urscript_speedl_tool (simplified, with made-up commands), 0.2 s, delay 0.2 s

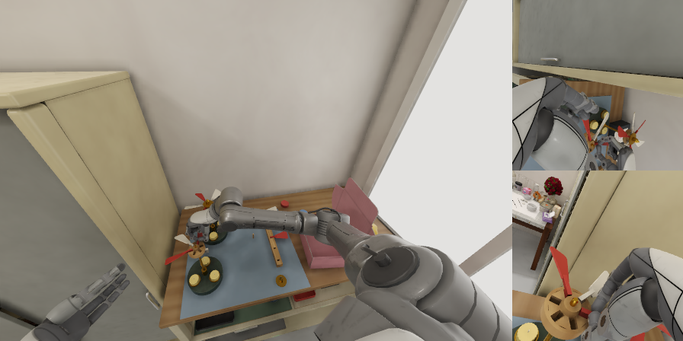R -222 593 401, -15 98 -10, -98 -14 12, 0, tips 18 43 122, 20 58 125, 7 49 68, -11 46 60. L -320 414 193, 41 1 91, 50 -84 -22, 104, tips 9 10 133, 25 -112 135, 6 -113 135, -11 -113 131. Base. Camera 1626, 0 56 83, 100 0 0

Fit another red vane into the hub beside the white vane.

right: speedl(in_tool([-0.001, 0.007, -0.001, 0.04, 0.02, -0.17]), a=5)
right: rq_move(255)
right: set_thumb([0.000, 0.000, 0.000])
right: set_index([0.000, 0.000, 0.000])
right: set_middle([0.000, 0.000, 0.000])
right: set_ring([0.000, 0.000, 0.000])
left: speedl(in_tool([0.000, 0.000, 0.000, 0.00, 0.00, 0.00]), a=5)
left: rq_move(0)
left: set_thumb([0.000, 0.000, 0.000])
left: set_index([0.000, 0.000, 0.000])
left: set_middle([0.000, 0.000, 0.000])
left: set_ring([0.000, 0.000, 0.000])
set_base([0.000, 0.000, 0.00])
